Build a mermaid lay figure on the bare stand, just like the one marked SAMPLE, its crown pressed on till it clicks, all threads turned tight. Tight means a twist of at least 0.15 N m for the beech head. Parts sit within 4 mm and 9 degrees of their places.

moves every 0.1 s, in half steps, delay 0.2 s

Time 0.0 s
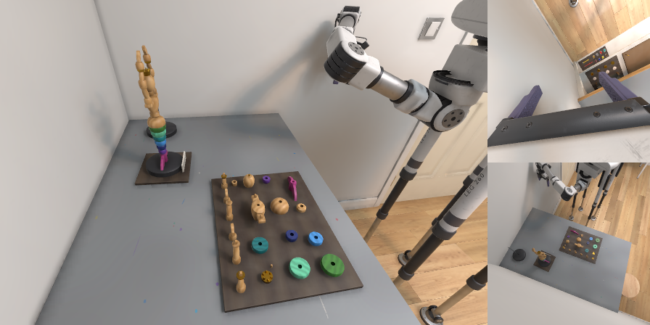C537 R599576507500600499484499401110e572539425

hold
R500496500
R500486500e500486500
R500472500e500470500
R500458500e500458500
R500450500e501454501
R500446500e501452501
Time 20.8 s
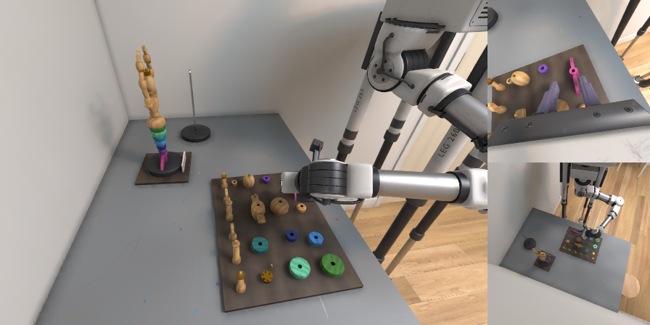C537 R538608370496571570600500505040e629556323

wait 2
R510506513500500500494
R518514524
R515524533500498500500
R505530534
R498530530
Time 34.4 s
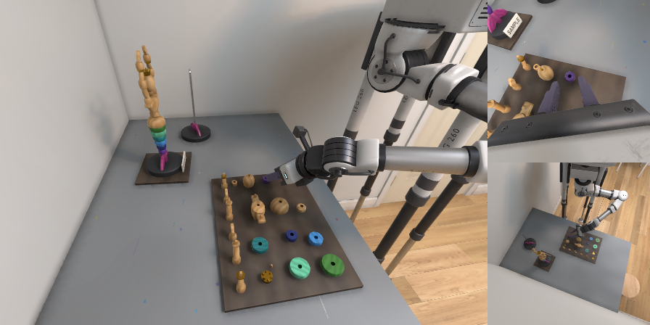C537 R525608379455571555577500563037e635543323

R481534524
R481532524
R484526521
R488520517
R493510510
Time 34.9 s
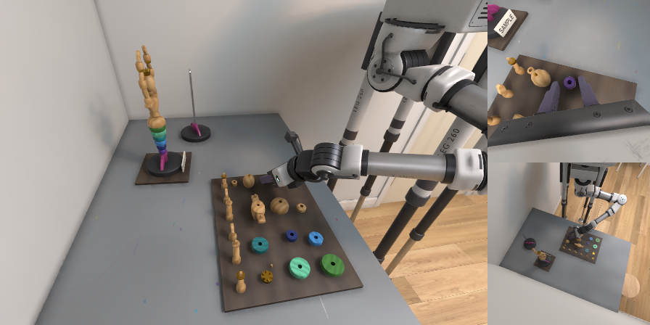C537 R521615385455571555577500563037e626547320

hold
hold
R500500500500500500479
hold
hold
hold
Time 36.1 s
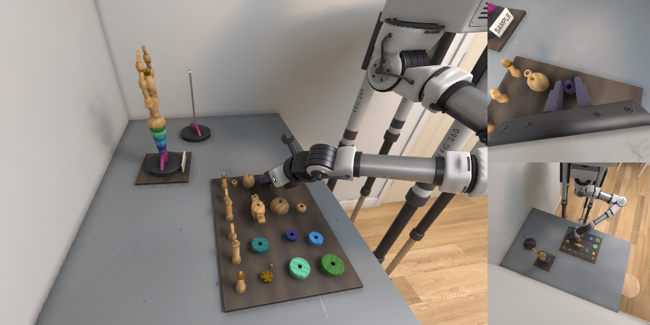C537 R520615386455571555577500563024e625546320

R498432521500546500500
R481420532500540500500
R464412540500526500500
R451410544500514500500
R445414544
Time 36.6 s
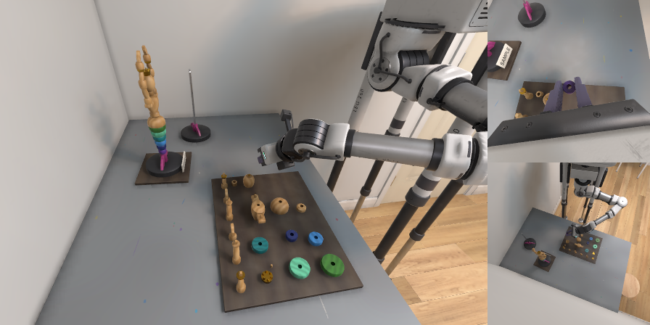C537 R517596392472571564592500540024e613541317

R441418548503502500500
R438422551
R434426552501502501500
R434428555
R432432559500502500500
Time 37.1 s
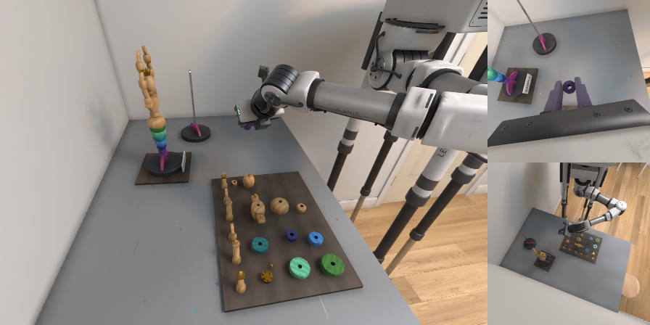C537 R501575405475571566593500536024e590530316

R432438562500502500500
R431442566501502501500
R431446569501502501500
R431452572500504500500
R432458576500504500500
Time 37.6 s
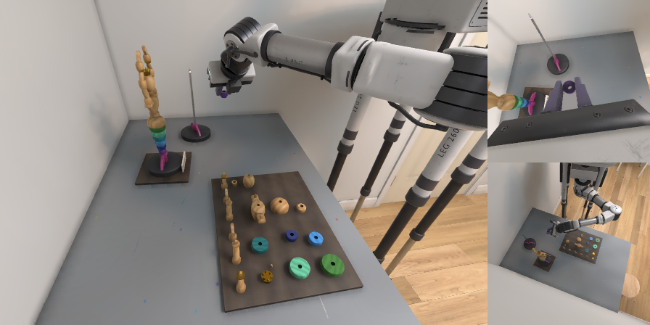C537 R482558422476571566594500534024e564520324

R432464579501506501500
R433468581501506501500
R439476578500506500500
R446484571500504500500
R461490552499504501500
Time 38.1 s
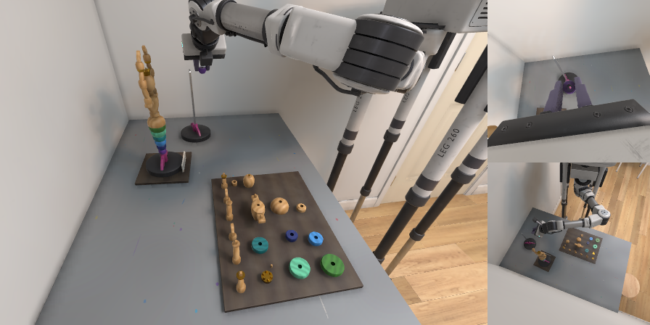C537 R465549442480571568596499528024e541515341

R477496531
R490498513
hold
hold
hold
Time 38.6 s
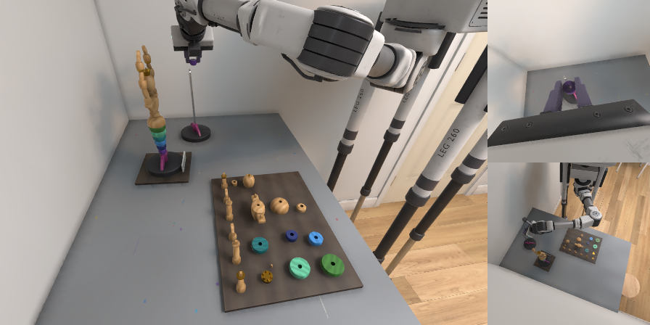C537 R459547450481571568596500527024e534515348

hold
R490500518
R477500536
R474504542
R478510532
R488520517
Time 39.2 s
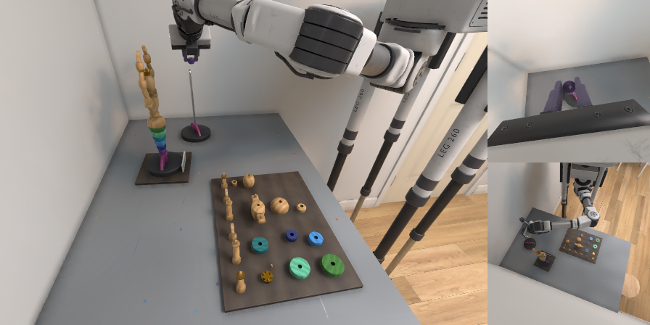C537 R455548456481571568596500526024e529515353

R497528506
R500532500
R500534500
R500544500e500516494
R501554501e499520496
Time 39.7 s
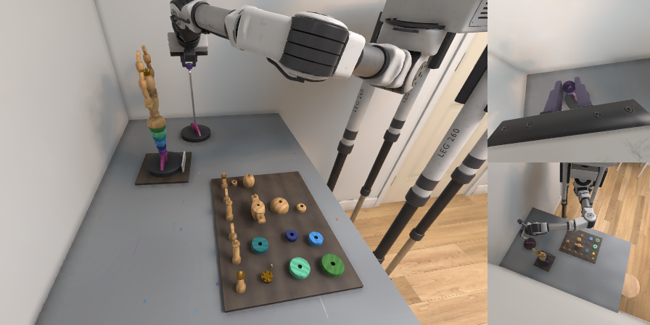C537 R454555458481571568596500527024e527518354

R500576500e497532494
R500594500e496546493
R501606501e493548498
R501608501
R503608500
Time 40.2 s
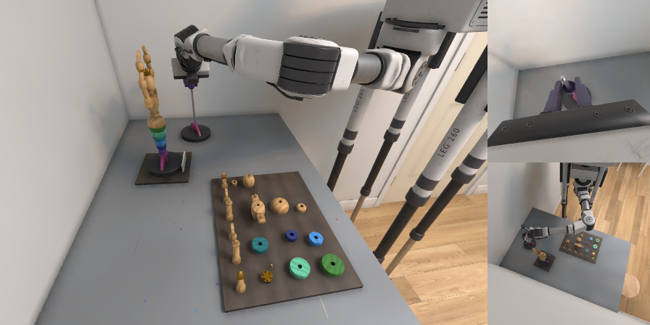C537 R454575458481571568596500527024e526527354

R501604501
R503594500
R503576500
R503554500500500500500
R503536500
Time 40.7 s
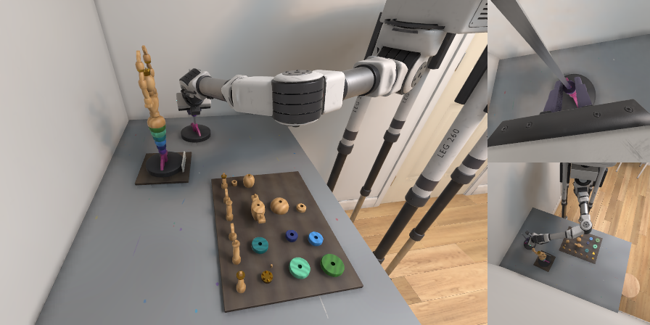C537 R453600458481571568596501527024e525541355

R503520500
hold
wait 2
R500500500500500500500
hold
hold
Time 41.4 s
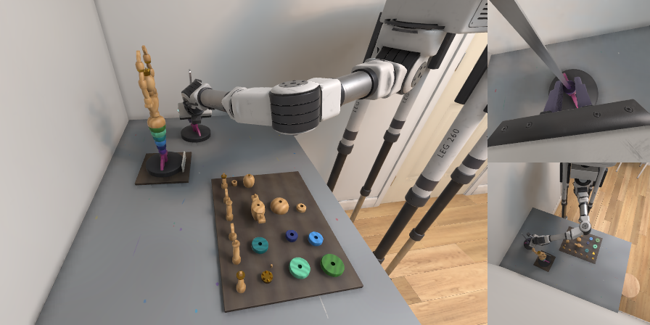C537 R453605458481571568596501527024e525544355

hold
R500498500500500500518
hold
hold
hold
hold
